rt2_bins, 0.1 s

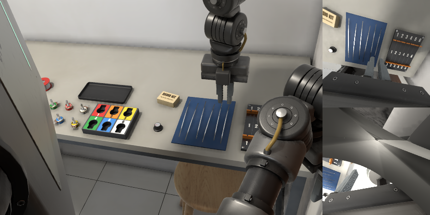R 527 -22 115, 0 0 -100, 0 -100 0, 110. L 530 254 107, 0 0 -100, 77 -64 0, 12. Camera 180 -326 682, 22 72 -66, 92 -38 -12

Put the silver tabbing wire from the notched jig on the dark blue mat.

1 128 128 128 128 128 128 0 128 128 128 128 128 128 227
